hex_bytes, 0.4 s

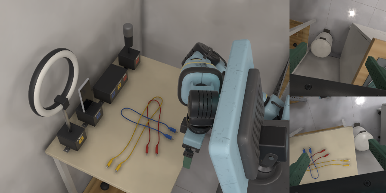R 143 849 490, 0 100 0, -40 0 -92, 110. L 9 871 167, 0 100 0, -40 0 -92, 110. Base. Camera 2024, 0 78 63, 100 0 0

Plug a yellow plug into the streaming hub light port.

800800800800800800000800800800800800800000A4B649A3F
